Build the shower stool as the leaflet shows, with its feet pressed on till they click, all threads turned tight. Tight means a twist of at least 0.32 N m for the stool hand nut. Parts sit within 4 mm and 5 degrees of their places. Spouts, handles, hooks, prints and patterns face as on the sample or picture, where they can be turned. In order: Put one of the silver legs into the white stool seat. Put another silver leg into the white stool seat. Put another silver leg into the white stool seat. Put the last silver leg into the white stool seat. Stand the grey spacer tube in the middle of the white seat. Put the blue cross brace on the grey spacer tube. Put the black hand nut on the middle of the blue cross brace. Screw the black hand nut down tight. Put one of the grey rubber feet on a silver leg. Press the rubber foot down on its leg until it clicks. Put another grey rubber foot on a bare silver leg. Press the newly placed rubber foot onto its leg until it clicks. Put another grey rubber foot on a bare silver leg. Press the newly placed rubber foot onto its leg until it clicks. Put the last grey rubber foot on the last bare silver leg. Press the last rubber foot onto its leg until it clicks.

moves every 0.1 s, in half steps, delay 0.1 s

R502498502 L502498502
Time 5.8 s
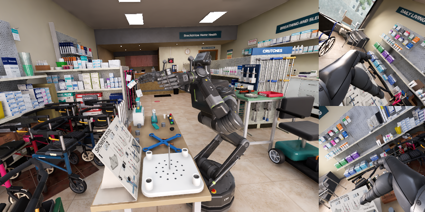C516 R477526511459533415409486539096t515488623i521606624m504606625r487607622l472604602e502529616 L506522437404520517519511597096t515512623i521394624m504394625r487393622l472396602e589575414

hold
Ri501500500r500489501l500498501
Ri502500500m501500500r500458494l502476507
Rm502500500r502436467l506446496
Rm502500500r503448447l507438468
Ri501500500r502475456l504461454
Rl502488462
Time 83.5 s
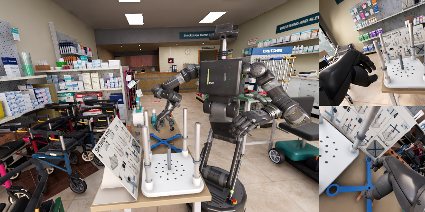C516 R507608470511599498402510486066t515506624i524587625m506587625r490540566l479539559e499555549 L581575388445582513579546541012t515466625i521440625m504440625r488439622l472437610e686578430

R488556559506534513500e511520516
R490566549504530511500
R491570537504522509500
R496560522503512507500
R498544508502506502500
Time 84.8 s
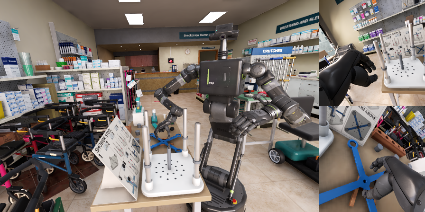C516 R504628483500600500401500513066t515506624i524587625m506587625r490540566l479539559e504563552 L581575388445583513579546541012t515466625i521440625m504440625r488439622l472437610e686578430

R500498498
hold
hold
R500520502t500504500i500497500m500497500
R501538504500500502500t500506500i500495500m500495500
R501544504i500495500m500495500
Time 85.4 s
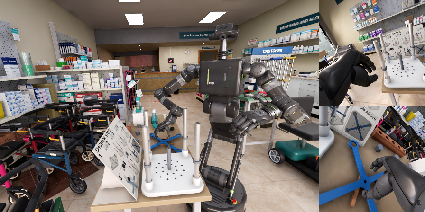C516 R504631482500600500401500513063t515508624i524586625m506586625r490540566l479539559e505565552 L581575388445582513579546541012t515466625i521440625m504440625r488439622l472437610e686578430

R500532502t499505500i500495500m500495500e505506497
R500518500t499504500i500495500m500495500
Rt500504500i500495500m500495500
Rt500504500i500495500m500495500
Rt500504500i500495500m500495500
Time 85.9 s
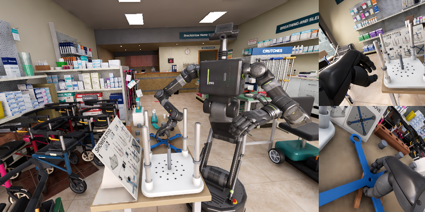C516 R504636483500600500401500513048t515515624i524578625m506578625r490540566l479539559e506566551 L581575388445583513579546541012t515466625i521440625m504440625r488439622l472437610e686578430

Rt500504500i500495500m500495500
Ri500499500m500498500
Rt501512498i500496499m500496498r500500497l500500498
Rt502520496i499493498m500493497
Rt502521496i499491498m500492497r500500497l501500497
Rt501520496i499489498m499489497r500500497
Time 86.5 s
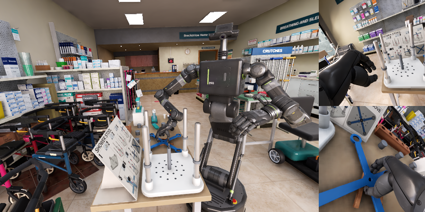C516 R504636483500600500401500513042t515518624i523575625m507575625r490540564l478539557e506566551 L581575388445582513579546541012t515466625i521440625m504440625r488439622l472437610e686578430

Rr500500497l501501498
Rr500500497l501501498
R500494502i500490499r500500497l500500498
R500474502l500500498
R500450502500498500500r500501497l500500498
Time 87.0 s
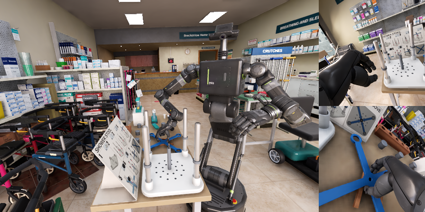C516 R504635483500600500401500513041t515518624i523574625m507575625r490540559l479540554e505565552 L581575388445583513579546541012t515466625i521440625m504440625r488439622l472437610e686578430

R498428502500494500500
R497412505500486500500m499490498l500501498
R493398513500474500500t501520496r499501498e469444535
R491390516500466500500e467430544
R491390516500462500500e472428549
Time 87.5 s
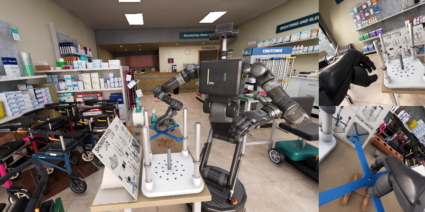C516 R503612485499600500400499496041t515518624i523574625m507575625r490542556l478541551e499554559 L581575388445582513579546541012t515466625i521440625m504440625r488439622l472437610e686578430

R491390513500460498500r500502499l500501499e478428549
R492392509500460498500
R493394505500460500500
R494396501500460500500
R495400495500460500500
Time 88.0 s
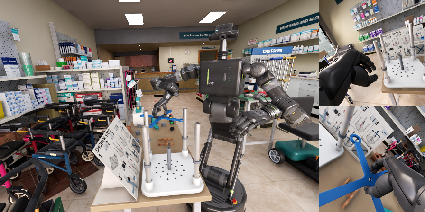C516 R501585487500600500408500461041t515518624i523574625m507575625r490543555l478542550e495537571 L581575388445582513579546541012t515466625i521440625m504440625r488439622l472437610e686578430

R496404489500462500500
R497406483500460500500
R497410475500460500500
R498414467500460500500e492468488
R501420453500460498500
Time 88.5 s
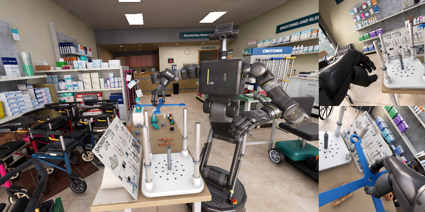C516 R500562482500600500427500432041t515518624i523574625m507575625r490543555l478542550e494527573 L581575388445583513579546541012t515466625i521440625m504440625r488439622l472437610e686578430

R504428440500462498500
R505440422500462500500
R509452406500462500500
R513470394498466500500
R516482389498470500500
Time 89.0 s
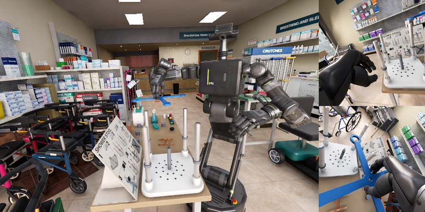C516 R502548461501600501453501412041t515518624i523574625m507575625r490543555l478542550e490526553 L581575388445583513579546541012t515466625i521440625m504440625r488439622l472437610e686578430

R516492387500472502500
R516494387500472502500
R518500389498470500500
R518502389498468500500e518494408
R520508390498466500500e525494407
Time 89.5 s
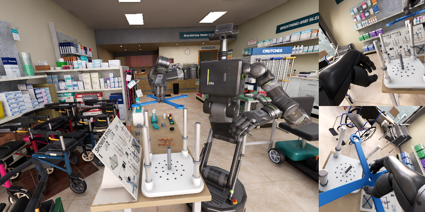C516 R506548432501600501479501402041t515518624i523574625m507575625r490543555l478542550e492526527 L581575388445583513579546541012t515466625i521440625m504440625r488439622l472437610e686578430

R521512392498466502500
R521522402498468502500
R520526418498470502500
R512530449500480500500
R507530477500490500500
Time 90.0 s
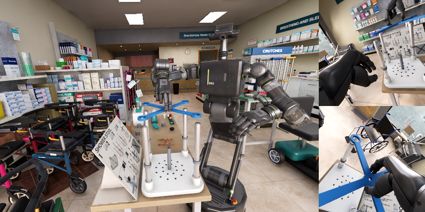C516 R511553408500600501506501400041t515518624i523574625m507575625r490543555l478542550e501527506 L581575387445582513579546542012t515466625i521440625m504440625r488439622l472437610e686578430

R501520496
hold
hold
hold
hold
hold
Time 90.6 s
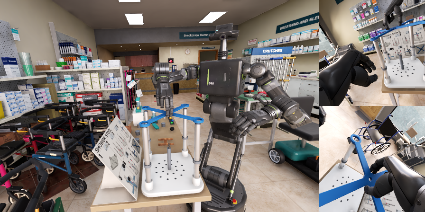C516 R511556407500600501507501400041t515518624i523574625m507575625r490543555l478542550e501528506 L581575387445582513579546542012t515466625i521440625m504440625r488439622l472437610e686578430

R499496504
R499496506
hold
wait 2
R501508504496500499500
R501516506
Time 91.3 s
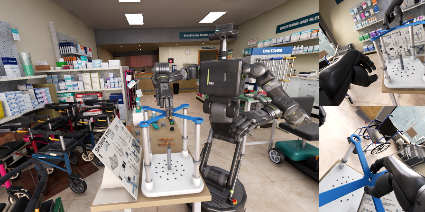C516 R511557408500600500507500400041t515518624i523574625m507575625r490543555l478542550e501529507 L581575388445582513579546542012t515466625i521440625m504440625r488439622l472437610e686578430

R499522506496500499500
R499518504
R500526502
R500536502
R499556504
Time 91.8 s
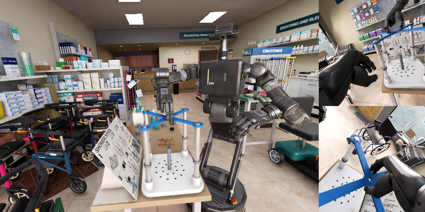C516 R511564408500600498507498400041t515518624i523574625m507575625r490543555l478542550e501534508 L581575388445582513579546541012t515466625i521440625m504440625r488439622l472437610e686578430

R499570504
R499582504
R502580502e509534508
R502580502i501491498e509532506
R502576502
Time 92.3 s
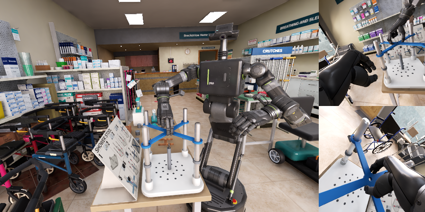C516 R511585408501600498507498400041t515518624i523574625m507575625r490543555l478542550e503543510 L581575388445582513579546541012t515466625i521440625m504440625r488439622l472437610e686578430

R499566504
R499550504
R499540504
R502534502
R502530502
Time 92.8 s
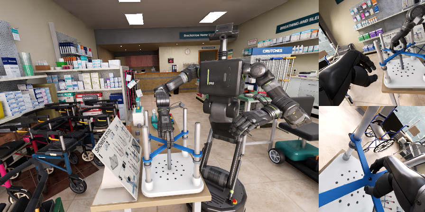C516 R511599408501600498507498400041t515518624i524574625m507575625r490543555l478542550e505549511 L581575388445582513579546542012t515466625i521440625m504440625r488439622l472437610e686578430

R500526502
R500514502
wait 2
Rt501515498i500493499m499492498
R500496502t500505500i500498500m499497500
Rt500499500i500501500m500501500
R500494502t500499500i500501500
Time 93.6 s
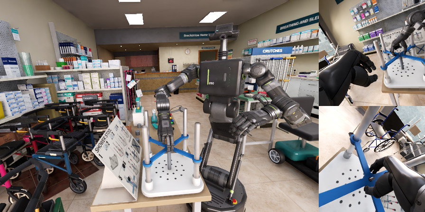C516 R511602408500600498507498400044t515517625i523575625m507575626r490543555l478542550e506551511 L581575388445582513579546542012t515466625i521440625m504440625r488439622l472437610e686578430

Rt500499500i500502500m500502500
R499488504t500498500i500502500m500502500
R501466504t500496500i500505500m500506500r500499501l500499501
R500442508500498500500i500505500r500499502l501497503
R500428529498486500500t500498500i500503500m499503500r500498506l500499504
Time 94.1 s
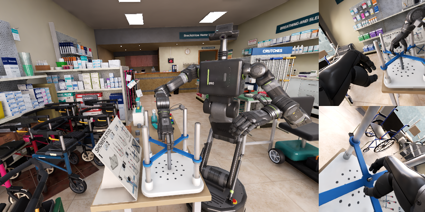C516 R511596408500600498507498400053t515513624i523580625m507581626r490542556l478541551e505549511 L581575388445582513579546542012t515466625i521440625m504440625r488439622l472437610e686578430

R497432556498474500500r500499504l501498504
R497450579498466498500r500498507l501499505e465480564
R497470587498460498500r500499505l501499504
R498484591498458498500l500500503
R502492592499458496500r500500502
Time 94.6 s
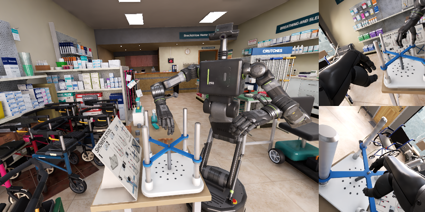C516 R511585426502600497536496407054t515512624i523581625m506582626r490540565l479539558e497545527 L581575388445582513579546541012t515466625i521440625m504440625r488439622l472437610e686578430

R502496592499458496500l500500501
R504502593500458498500
R505508597500458498500
R507514597498458498500l500500501
R509520600498458498500
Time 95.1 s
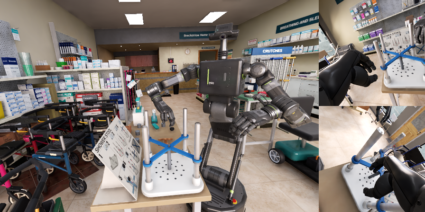C516 R512586450504600496567494426054t515512624i523581625m506582626r490540566l479539559e495546544 L581575388445582514579546541012t515466625i521440625m504440625r488439622l472437610e686578430

R511528598500458498500
R513538600500458498500e502498564
R515546601498460498500
R516552603498460498500
R517552601500460498500
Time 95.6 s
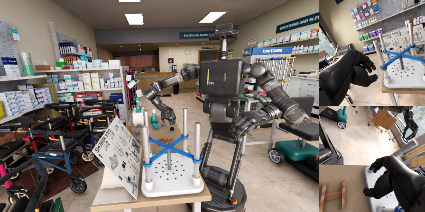C516 R515596475507600497589492454054t515512624i523581625m506582626r490540566l478539560e496546561 L581575388445583513579546541012t515466625i521440625m504440625r488439622l472437610e686578430

R517548597500458500500
R517542591500458500500
R517536587500458502500
R515534587502460502500
R514530584502460502500
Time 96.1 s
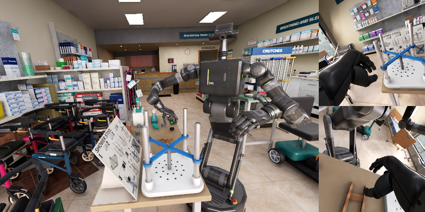C516 R519607499506600499599493490054t515512624i523581625m506582626r490540566l478539560e498545573 L581575388445583513579546541012t515466625i521440625m504440625r488439622l472437610e686578430

R514528582502460502500
R515524580500458502500
R515522580499458504500
R513520578499460504500
R513520576501460504500
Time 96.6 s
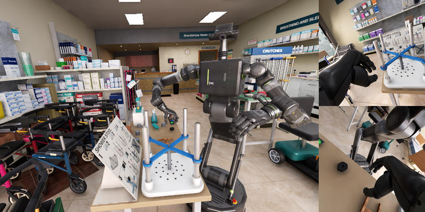C516 R522614520504600500597496526054t515512624i523581625m506582626r490540566l478539560e500541581 L581575388445583513579546541012t515466625i521440625m504440625r488439622l472437610e686578430

R512518574501460504500
R512522572499460504500
R511536565499464504500
R509552555500470502500
R506552534500482502500
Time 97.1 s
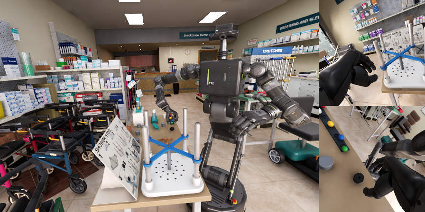C516 R525623538500600500583500556054t515512624i523581625m506582626r490540566l478539560e503538587 L581575388445582513579546541012t515466625i521440625m504440625r488439622l472437610e686578430

R503542515500492500500e500512492
R502522502
hold
R500500498
hold
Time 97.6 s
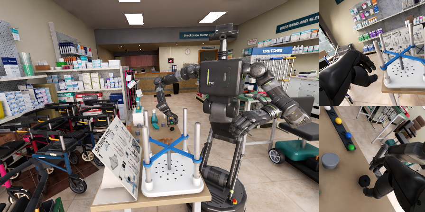C516 R526629540500600500581500559054t515512624i523581625m506582626r490540566l478539560e503540586 L581575388445583513579546541012t515466625i521440625m504440625r488439622l472437610e686578430

hold
hold
R498498498
hold
hold
R500500498
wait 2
R500504500500506502500
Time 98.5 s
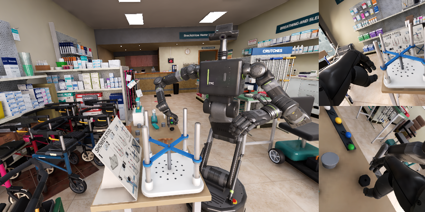C516 R525629539500600500581500559054t515512624i523581625m506582626r490540566l478539560e503541585 L581575388445583513579546541012t515466625i521440625m504440625r488439622l472437610e686578430

R500510500500514502500
R500522502500520500500
R502530502500520500500
R502532500500512500500
R500528498
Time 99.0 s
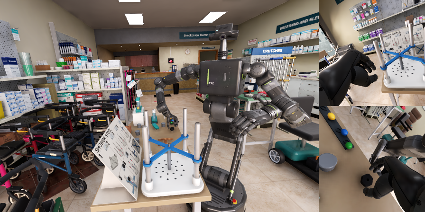C516 R526634540500600500588500548054t515512624i523581625m506582626r490540566l478539560e503542586 L581575388445583513579546541012t515466625i521440625m504440625r488439622l472437610e686578430

R500516498
hold
hold
hold
Rt500505500i500495500m500494499
hold
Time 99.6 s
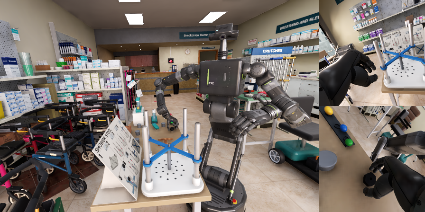C516 R526637540500600500588500547054t515512624i523581625m506582626r490540566l478539560e503543585 L581575388445583513579546541012t515466625i521440625m504440625r488439622l472437610e686578430

Rt500505500i500495500m500494500
Rt500504500i500495500m500495500
Rt500504500i500495500m500495500
Rt500504500i500495500m500495500
Rt500504500i500495500m500495500
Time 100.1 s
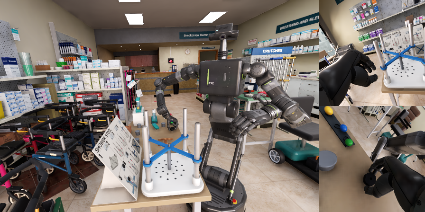C516 R526637540500600500588500547038t515519625i523573625m506572625r490540566l478539560e503543585 L581575388445583513579546541012t515466625i521440625m504440625r488439622l472437610e686578430

Rt501500500i500495500m500495500
Rt500502500i500499500m500499500
Rt501508499i500498499m500498499r500500499l501500499
Rt501515497i500496498m500497498r500500497l501500497
Rt501517496i499493498m500494497
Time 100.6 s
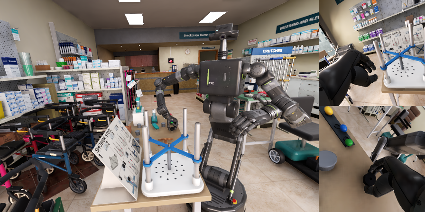C516 R526637540500600500588500547035t515520625i524571625m506570625r490540565l479539559e503543585 L581575388445583513579546541012t515466625i521440625m504440625r488439622l472437610e686578430

Rt501515497m500494498r500500497l501500497
Ri499491499m500492498r500500497l501501497
hold
Rr500500497l500500498
Rr500500497l500500498
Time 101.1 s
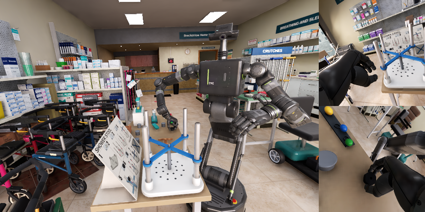C516 R526637540500600500588500547033t515521624i524570626m506569625r490540561l479540555e503543585 L581575388445583513579546541012t515466625i521440625m504440625r488439622l472437610e686578430

R500484498 L489506506499498504500
R500460498 L468518516496494511500
R496436491500504500500m500493498r499501498l500501498 L445536530492490519500
R494424476500510500500 L429556539489486524500
R490428449500520500500 L431576539488486528500
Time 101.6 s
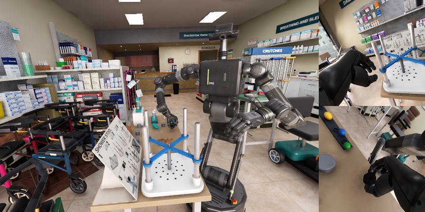C516 R525628539500600500589500546033t515521624i524570626m506569625r490540557l479540552e503538588 L573580392437577508572554543012t515466625i521440625m504440625r488439622l472437610e680586439

R485446422500528500500r500502499l500501499 L446596536490488531500
R482464407500532500500 L466602526493488525500
R483472409500532500500 L481598515496486518500e503510537
R486476418500530500500 L488590508498486512500e477520553
R485474413500532500500 L475592513499482506500e446530575
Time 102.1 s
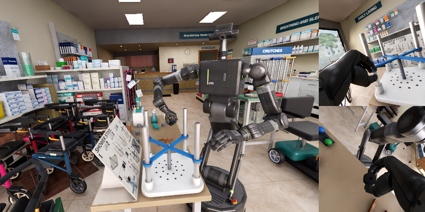C516 R521616519499600500598501522033t515521624i524570626m506569625r490542556l478541551e500542579 L562603399422563495554570546012t515466625i521440625m504440625r488439622l472437610e676593454

R482472407500536500500 L453592523500474500500e422532582
R481466400500538500500 L429584527504470493500e420520551
R482464396500540500500 L413576526506470489500e433508497
R484460397500540500500 L401556515506474491500e432498454
R486456397498538500500 L396548508505480493500e418490441
